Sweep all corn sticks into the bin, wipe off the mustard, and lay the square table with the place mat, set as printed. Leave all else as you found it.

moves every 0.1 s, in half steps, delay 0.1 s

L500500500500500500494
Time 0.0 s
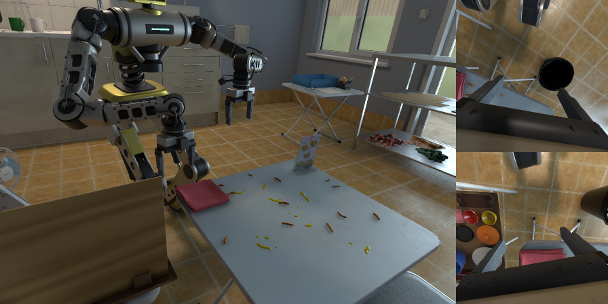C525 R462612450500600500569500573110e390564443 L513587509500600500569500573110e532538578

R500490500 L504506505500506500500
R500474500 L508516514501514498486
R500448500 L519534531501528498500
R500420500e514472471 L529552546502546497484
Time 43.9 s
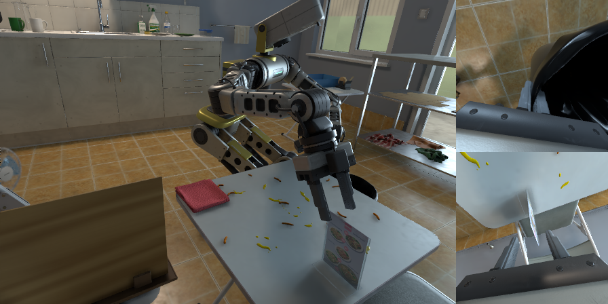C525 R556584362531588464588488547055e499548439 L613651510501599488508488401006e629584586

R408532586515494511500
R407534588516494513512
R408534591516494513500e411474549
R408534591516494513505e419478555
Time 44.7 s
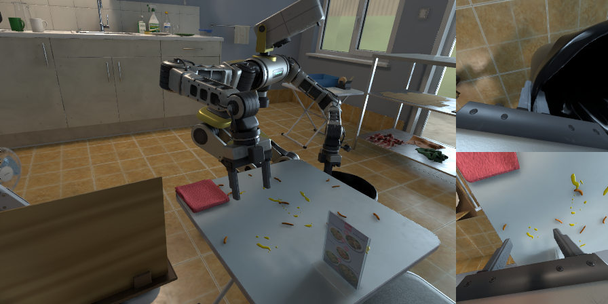C525 R516598399516597484584495553084e461538460 L613651510501599488508488401006e629584586

R406532587514492512500
R407532588513494514500e457478570
R409530585513494514500e466480566
R418528578513492514500e474480559
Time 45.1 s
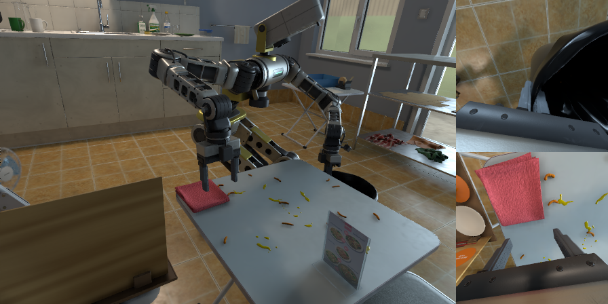C525 R498604416508599493582498557084e450532474 L613651510501599488508488401006e629584586

R437520559510494510500e482486545
R461512538506498506500
R481506517
hold
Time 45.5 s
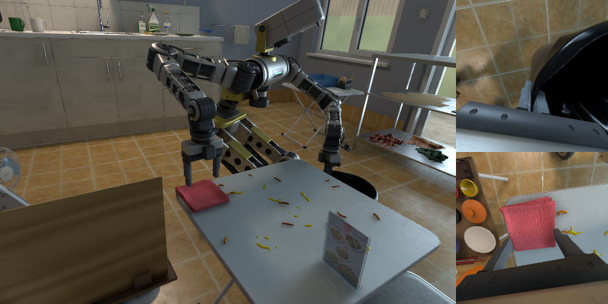C525 R484609429500600500580500560084e446529485 L613651510501599488508488401006e629584586

hold
R500500500
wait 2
R501516498
R502534497500504500500
R503544495
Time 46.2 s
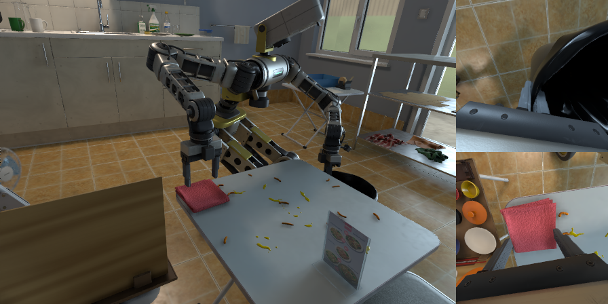C525 R484610429500600500580500560084e446529485 L613651510501599488508488401006e629584586

R502544497500504500500
R501540498
R500532500
R500516500
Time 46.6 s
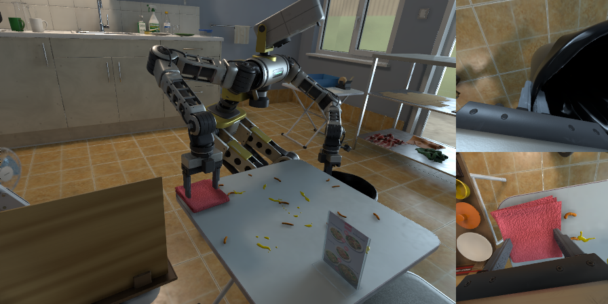C525 R484619428500600500582500557084e447531481 L613651510501599488508488401006e629584586

hold
R498508499499500502490
R497506501499500502490
R497506501499500502490
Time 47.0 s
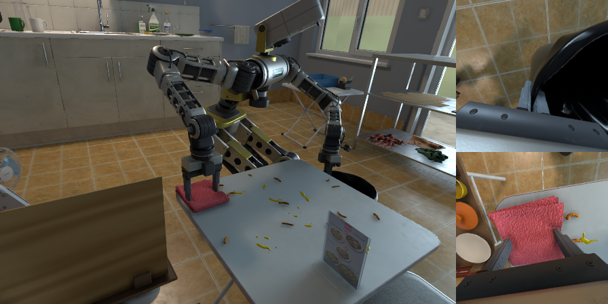C525 R484621428500600500582500558084e447531480 L613651510501599488508488401006e629584586

hold
hold
R498506499499500502490
R498506499499500502490
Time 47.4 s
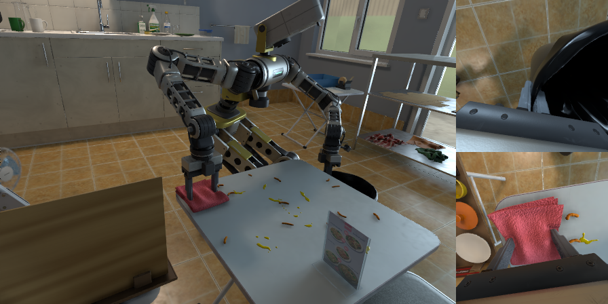C525 R484621428501600500582499558073e447531480 L613651510501599488508488401006e629584586

R497506501499500502490
R497506501499500502490
R497506501501500503490
R497506501501500503490
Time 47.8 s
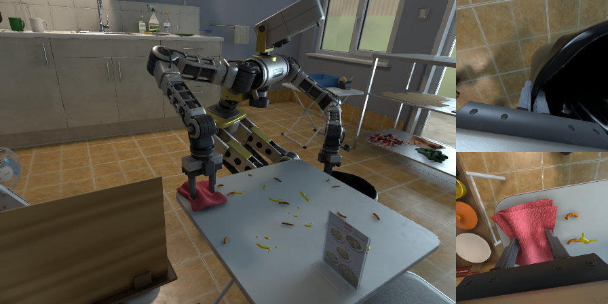C525 R485621428501600500582499558046e447531480 L613651510501599488508488401006e629584586

R497506501499500502490
R497506501499500502490
R496506500499502502490
R496506500501502503490
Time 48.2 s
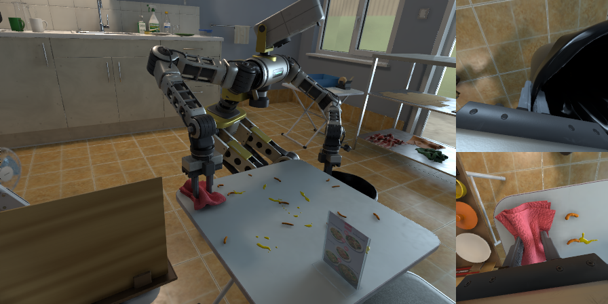C525 R485621429501600500582500558036e447531480 L613651510501599488508488401006e629584586

R497508501501500503490
R497508501500500500490
R497508501500500500490
R497508501501500503490
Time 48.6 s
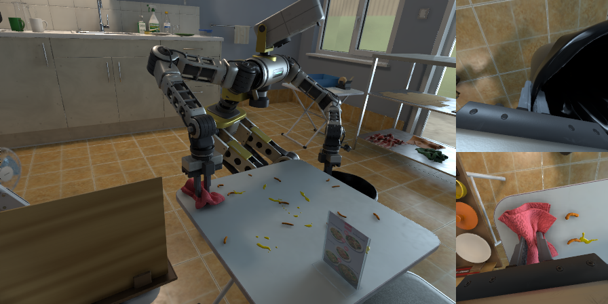C525 R485621428501600500582500557019e447531480 L613651510501599488508488401006e629584586

R497508501501500503492
R497508501500500500492
R497508501500500500492
hold
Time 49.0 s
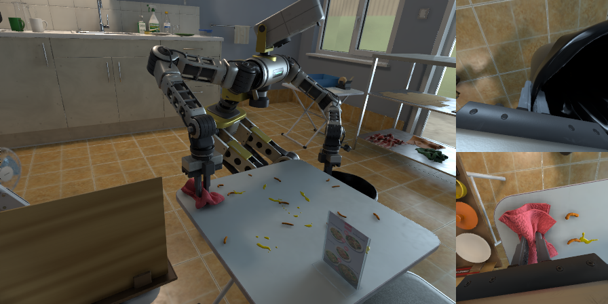C525 R485621428501600500582499557015e447531480 L613651510501599488508488401006e629584586

hold
R497490501
R497472501e495496513
R499448502e494490519
R498434503500504500500e494484524
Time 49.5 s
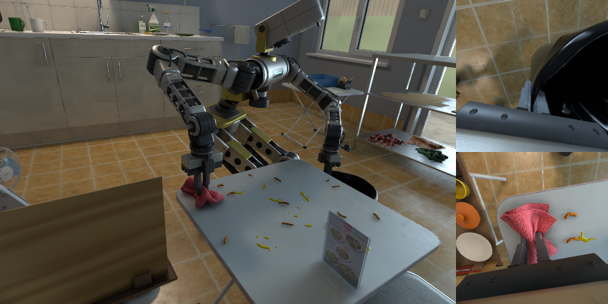C525 R484618428500600500582500557015e447531481 L612651510501599488508488401006e629584586

R494450515500520500500e490486531
R490474526500538500500
R487486536500552500500
R486488542500562500500
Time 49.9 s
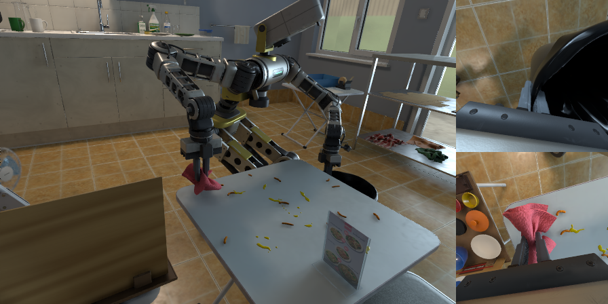C525 R483608432500600500589500545015e445528488 L613651510501599488508488401006e629584586

R484494546500566500500
R484500546500564500500
R485504540500558500500e495492538
R489510533502550501500e500486525
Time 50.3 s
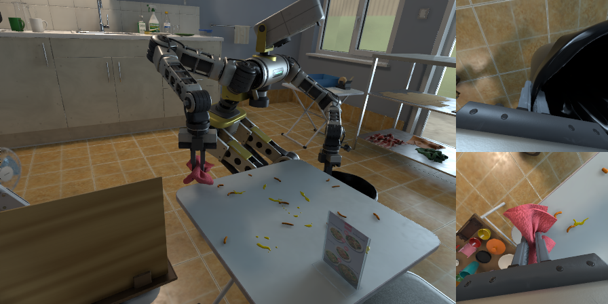C525 R480606440500600500600500506014e444523497 L613651510501599488508488401006e629584586

R493532521503532499500e502494501
R497554510500514500500e501506482
R500562500
R505556498
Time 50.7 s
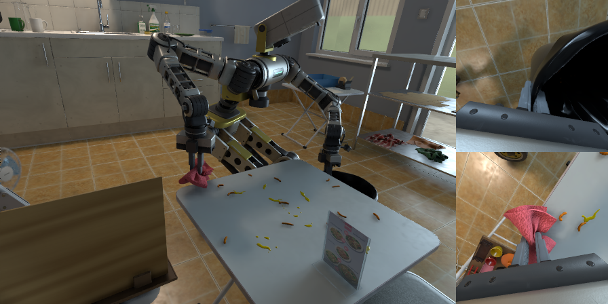C525 R478613446500600500597500476014e443522498 L613651510501599488508488401006e629584586

R529534493
R553512486
R574506482e514522442
R587506480e519528433
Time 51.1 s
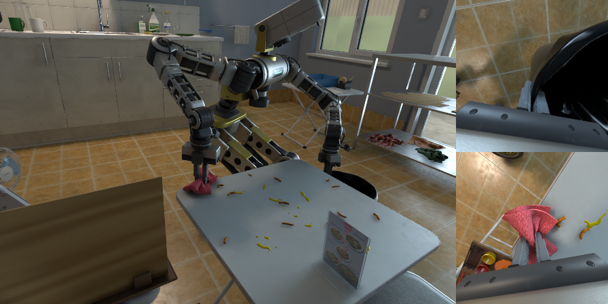C525 R484620444499600499597500476014e445525490 L613651510501599488508488401006e629584586

R595506477e526530425
R595506477
R595506477
R595506477
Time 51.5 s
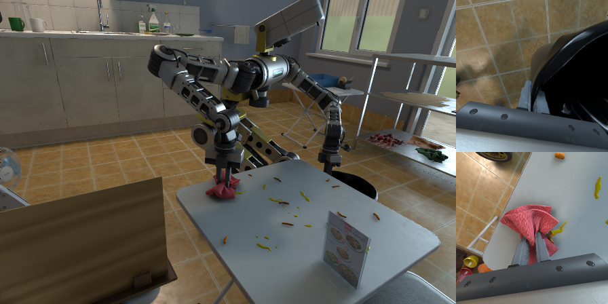C525 R503620440499600500597501476014e450531475 L613651510501599488508488401006e629584586

R595506477501498498500
R593506476501494498500
R592506474501484498500
R592506474500472500500
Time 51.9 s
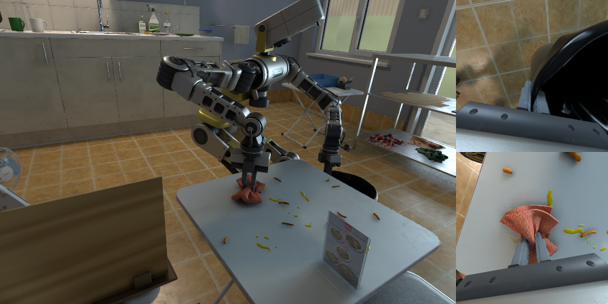C525 R522620435500600500598500478014e461537460 L613651510501599488508488401006e629584586

R595506477500460500500
R597506483500454500500
R596506492501450498500
R597506499501450498500
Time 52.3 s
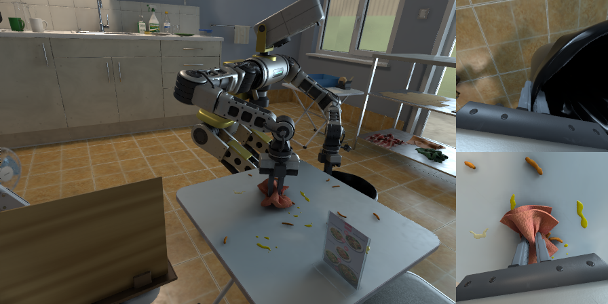C525 R542620430499600500600501504014e476545448 L613651510501599488508488401006e629584586

R596506508500450500500
R596506517500448500500
R593504527500448500500e583518478
R591506534500450500500
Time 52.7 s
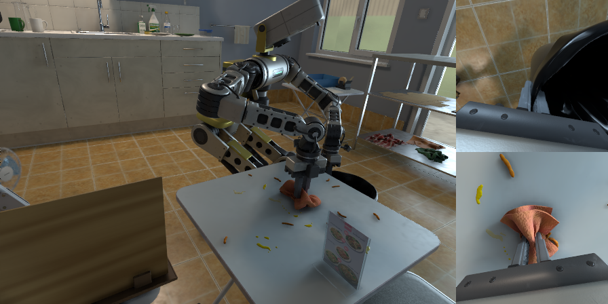C525 R563620431500600500592500538014e493551441 L613651510501599488508488401006e629584586

R587506541500450500500
R582504550502450501500
R575506558503456499500
R568506563503466499500
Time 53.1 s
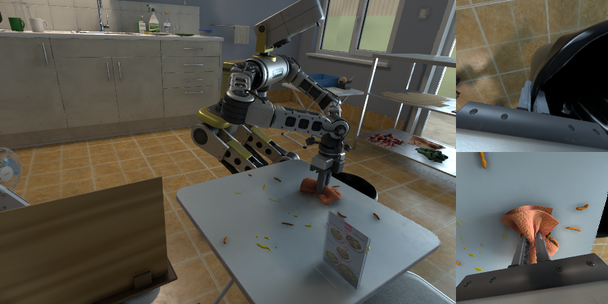C525 R581620440500600499573501568014e510554438 L613651510501599488508488401006e629584586

R557506562500478500500
R548506559500488500500
R541504557e552504509
R541506557502496501500
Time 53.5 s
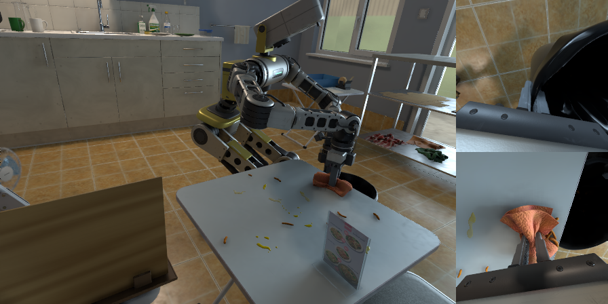C525 R594620452500600499562500579014e523557439 L613651510501599488508488401006e629584586

R541506557502496501500
R540506556
R539506558
R538504555
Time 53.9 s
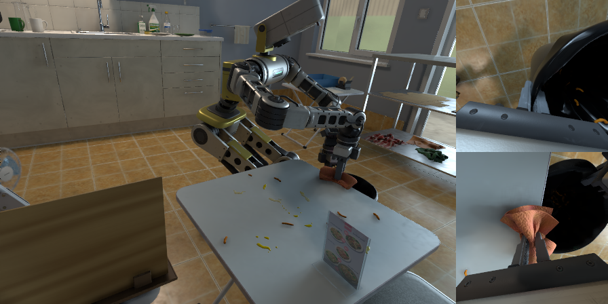C525 R602620462500600499561500579014e535558442 L613651510501599488508488401006e629584586

R532500545
R524500534
R514500519
R504500505500498500500
